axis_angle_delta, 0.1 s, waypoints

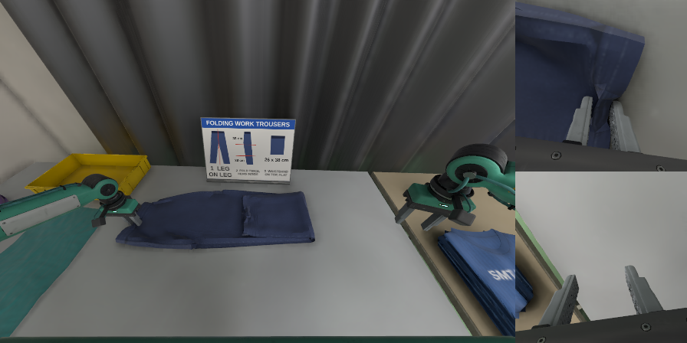R 402 -435 199, 0 0 -100, 32 95 0, 55. L 515 488 17, 0 -6 -100, 5 100 -6, 21. Base. Head 0 42. Camera 136 0 631, 74 0 -67, 0 -100 0

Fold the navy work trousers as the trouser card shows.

right position: 0.1 -0.1 0.0
left position: -0.1 -0.6 -0.4; rotation: 0.09 0.99 -0.09 0.4; gripper: 1.3
base: 0.0 0.0 0.0
head: -0.3 0.0
